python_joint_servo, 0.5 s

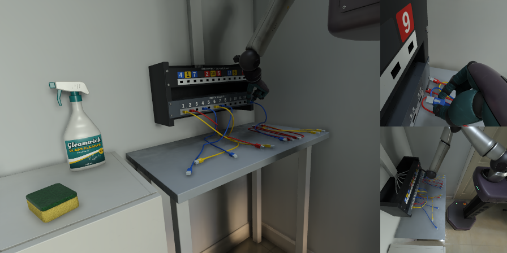R joints 29 70 29 97 62 -61 11, 593 -176 938, 52 -8 -85, -14 -99 1, 2, tips 16 35 125, 16 59 126, 7 45 63, -10 43 56, -22 42 51. Torso joints 871. Base. Camera -43 588 1031, 82 -53 -20, -56 -83 -8
arm.servo_j([0.502, 1.220, 0.498, 1.690, 1.083, -1.058, 0.186])
arm.gripper.move(0.002)
arm.move_thumb(0.016, 0.035, 0.125)
arm.move_index(0.016, 0.059, 0.126)
arm.move_middle(0.007, 0.045, 0.063)
arm.move_ring(-0.010, 0.043, 0.056)
arm.move_little(-0.022, 0.042, 0.051)
torso.move(0.871)
base.move(0.000, 0.000, 0.000)

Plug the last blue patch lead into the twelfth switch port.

arm.gripper.move(0.000)
arm.move_thumb(0.016, 0.046, 0.122)
arm.move_index(0.017, 0.048, 0.122)
arm.move_little(-0.021, 0.041, 0.052)
